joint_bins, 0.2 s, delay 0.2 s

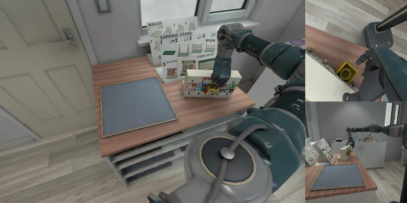R joints 78 110 -83 78 -85 97 14, 204 -697 986, 29 -34 -89, -64 63 -45, 47, tips 15 4 124, 15 88 125, 7 44 75, -10 40 66, -21 39 60. Torso joints 701. Base. Head -50 48. Camera 101 -68 1421, 43 -51 -74, -77 -64 0

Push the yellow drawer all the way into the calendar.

128 128 127 128 130 126 131 124 128 128 128 128 128 128 128 128 128 128 128 128 128 128 128 128 128 128 128 128 128
